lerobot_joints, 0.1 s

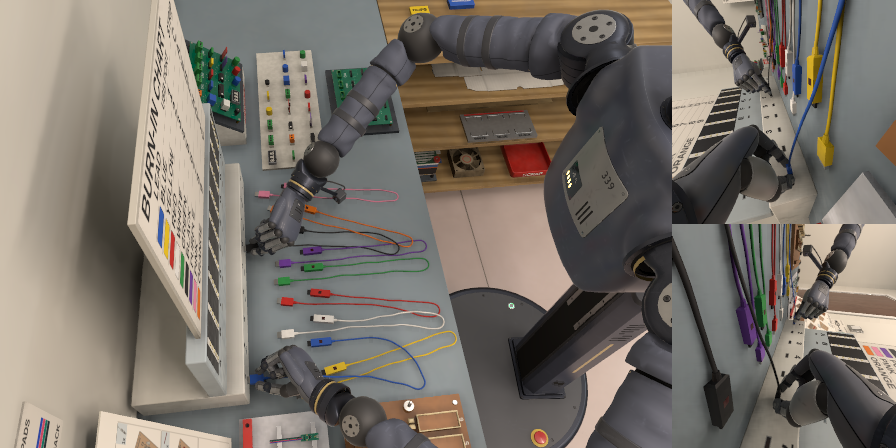R joints 63 38 -98 80 26 7 -18, 644 -90 43, 81 18 -56, -14 98 12, 2, tips 14 34 124, 16 58 126, 6 45 63, -10 43 56, -22 42 51. L joints 41 49 -70 92 8 -5 -14, 619 180 42, 85 3 -52, -10 99 -10, 2, tips 13 -35 125, 16 -59 126, 7 -45 63, -10 -43 56, -22 -42 51. Torso joints 720. Base. Camera 513 449 992, -3 -53 -85, -100 2 2
{"right_j1.pos": 63.4, "right_j2.pos": 38.5, "right_j3.pos": -97.8, "right_j4.pos": 79.5, "right_j5.pos": 25.7, "right_j6.pos": 7.2, "right_j7.pos": -18.0, "right_grip.pos": 2, "right_thumb_x.pos": 13.8, "right_thumb_y.pos": 34.4, "right_thumb_z.pos": 124.4, "right_index_x.pos": 15.6, "right_index_y.pos": 58.4, "right_index_z.pos": 126.1, "right_middle_x.pos": 6.5, "right_middle_y.pos": 45.2, "right_middle_z.pos": 62.6, "right_ring_x.pos": -9.9, "right_ring_y.pos": 43.0, "right_ring_z.pos": 55.9, "right_little_x.pos": -21.7, "right_little_y.pos": 41.8, "right_little_z.pos": 50.7, "left_j1.pos": 40.6, "left_j2.pos": 49.1, "left_j3.pos": -70.2, "left_j4.pos": 91.7, "left_j5.pos": 8.3, "left_j6.pos": -5.4, "left_j7.pos": -14.0, "left_grip.pos": 2, "left_thumb_x.pos": 13.0, "left_thumb_y.pos": -35.1, "left_thumb_z.pos": 124.6, "left_index_x.pos": 16.1, "left_index_y.pos": -59.1, "left_index_z.pos": 125.6, "left_middle_x.pos": 6.7, "left_middle_y.pos": -45.2, "left_middle_z.pos": 62.5, "left_ring_x.pos": -10.0, "left_ring_y.pos": -43.1, "left_ring_z.pos": 56.2, "left_little_x.pos": -21.9, "left_little_y.pos": -41.7, "left_little_z.pos": 50.9, "t1.pos": 720.1, "forward.pos": 0.0, "left.pos": 0.0, "turn_left.pos": 0.0}

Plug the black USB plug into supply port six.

{"right_j1.pos": 64.5, "right_j2.pos": 36.8, "right_j3.pos": -99.3, "right_j4.pos": 76.5, "right_j5.pos": 25.9, "right_j6.pos": 8.8, "right_j7.pos": -16.9, "right_grip.pos": 0, "right_thumb_x.pos": 16.8, "right_thumb_y.pos": 58.7, "right_thumb_z.pos": 115.0, "right_index_x.pos": 20.2, "right_index_y.pos": 34.3, "right_index_z.pos": 115.8, "right_middle_x.pos": 6.3, "right_middle_y.pos": 45.0, "right_middle_z.pos": 63.3, "right_ring_x.pos": -10.0, "right_ring_y.pos": 43.1, "right_ring_z.pos": 55.7, "right_little_x.pos": -21.5, "right_little_y.pos": 41.6, "right_little_z.pos": 51.2, "left_j1.pos": 42.6, "left_j2.pos": 48.2, "left_j3.pos": -72.0, "left_j4.pos": 89.1, "left_j5.pos": 9.0, "left_j6.pos": -4.2, "left_j7.pos": -13.9, "left_grip.pos": 0, "left_thumb_x.pos": 17.1, "left_thumb_y.pos": -59.2, "left_thumb_z.pos": 115.5, "left_index_x.pos": 20.1, "left_index_y.pos": -35.6, "left_index_z.pos": 115.1, "left_middle_x.pos": 6.7, "left_middle_y.pos": -45.2, "left_middle_z.pos": 62.5, "left_ring_x.pos": -10.2, "left_ring_y.pos": -43.0, "left_ring_z.pos": 55.9, "left_little_x.pos": -21.2, "left_little_y.pos": -40.9, "left_little_z.pos": 51.5, "t1.pos": 720.0, "forward.pos": 0.1, "left.pos": 0.0, "turn_left.pos": 0.0}
